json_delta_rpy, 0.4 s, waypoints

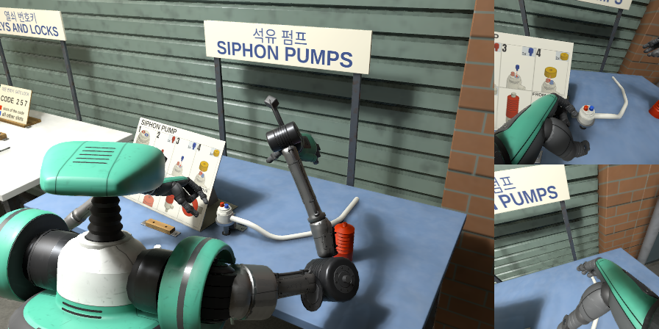R 591 -251 259, 50 50 -71, 71 -71 -1, 96, tips 15 -12 123, 21 106 124, 4 106 125, -13 107 122, -28 104 102. L 497 -15 116, 0 -69 -73, -100 0 -1, 33, tips 15 -14 125, 15 -81 126, 6 -43 73, -10 -40 66, -22 -40 59. Base. Camera -512 -525 786, 85 30 -44, 32 -95 -4

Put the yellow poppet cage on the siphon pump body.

{"right": {"position": {"x": 0.2, "y": -0.1, "z": -0.2}, "rotation": {"roll": 0.0, "pitch": 0.0, "yaw": -0.1}}, "left": {"position": {"x": -55.6, "y": 61.1, "z": -62.0}, "rotation": {"roll": 2.8, "pitch": 0.4, "yaw": -12.4}, "grip": 0.36, "thumb": {"thumb_x": 0.1, "thumb_y": 0.4, "thumb_z": 0.0}, "index": {"index_x": -0.1, "index_y": 0.3, "index_z": -0.1}, "middle": {"middle_x": 0.1, "middle_y": 0.2, "middle_z": 0.6}, "ring": {"ring_x": 0.0, "ring_y": -0.1, "ring_z": 0.4}, "little": {"little_x": 0.9, "little_y": 0.8, "little_z": 1.0}}, "base": {"forward": 0.0, "left": -0.1, "turn_left": 0.0}}
